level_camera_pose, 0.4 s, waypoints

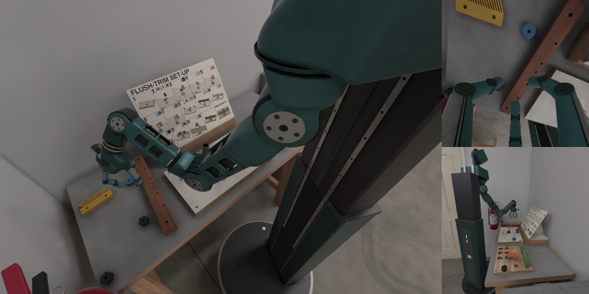R -347 577 404, 0 100 0, 85 0 52, 52, tips 0 -34 152, 30 17 152, -30 17 152. Base. Camera 709, -3 72 69, 100 5 0
R413644351500600500585500552052t500500500i500500500m500500500 B500500500

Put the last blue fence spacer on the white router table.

R414644351500600500585500552052 B565498464
